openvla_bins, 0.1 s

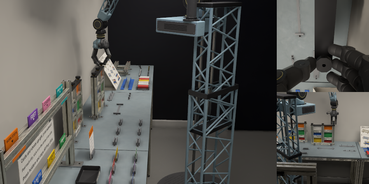R -270 -217 2541, 0 96 29, -100 -2 7, 25, tips 0 -23 175, 30 18 176, 0 25 179, -30 19 177. Base. Camera 1621, 1 -96 -28

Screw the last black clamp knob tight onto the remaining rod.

128 128 128 128 165 139 17 128 128 128 128 128 128 128 128 128 128 128 128 128 128 128
